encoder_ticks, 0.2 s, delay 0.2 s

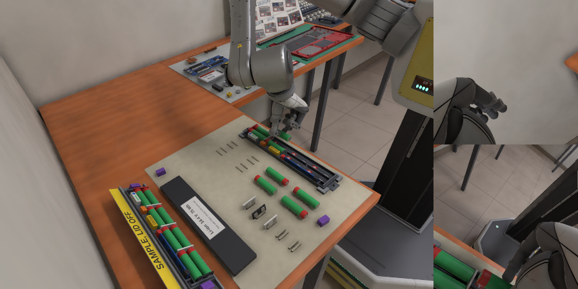R joints 111 67 -123 108 -50 73 43, 470 -240 49, 24 0 -97, -97 6 -24, 4, tips 17 37 122, 18 65 124, 7 49 68, -12 47 60. L joints 78 72 -36 114 79 -98 56, 624 299 307, 0 0 -100, -100 0 0, 104, tips 9 10 133, 25 -112 135, 6 -113 135, -11 -113 131. Torso joints 602. Base. Camera 930 140 530, -41 -64 -65, -79 61 -10
3314,2811,653,3277,1474,2876,2536,4,17,37,122,18,65,124,7,49,68,-12,47,60,2934,2870,1634,3348,2944,929,2681,104,9,10,133,25,-112,135,6,-113,135,-11,-113,131,602,0,0,2048

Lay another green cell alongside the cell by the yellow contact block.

3306,2811,652,3280,1473,2871,2536,0,18,47,119,20,56,120,7,49,68,-12,47,60,2934,2870,1634,3349,2944,929,2682,104,9,10,133,25,-112,135,6,-113,135,-11,-113,131,603,0,0,2048
